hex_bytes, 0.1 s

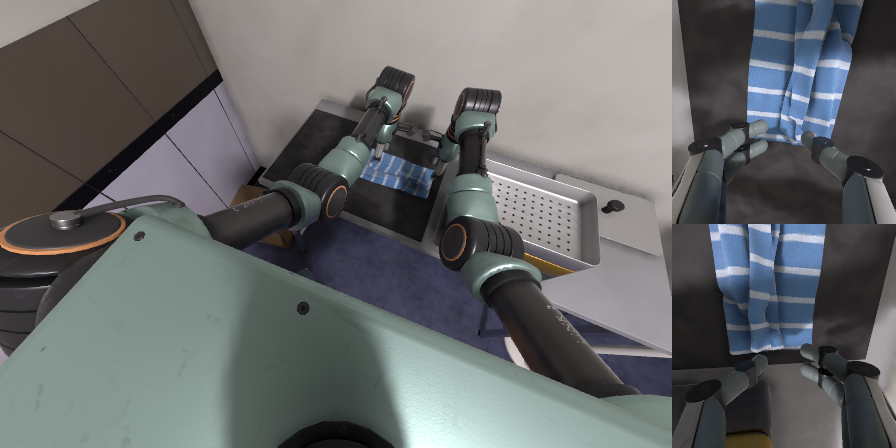R 315 552 476, 5 99 13, 36 -14 92, 35, tips 0 -27 146, 12 26 146, -12 26 146. L 146 551 544, 5 99 13, -36 14 -92, 36, tips 0 27 146, 12 -25 146, -12 -26 146. Base. Camera 1426, 0 89 45, 100 0 0

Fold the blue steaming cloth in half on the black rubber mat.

8017F87F7800800800B808008008008008008008008008008008087F7800800800B738008008008008008008008008008047FF800
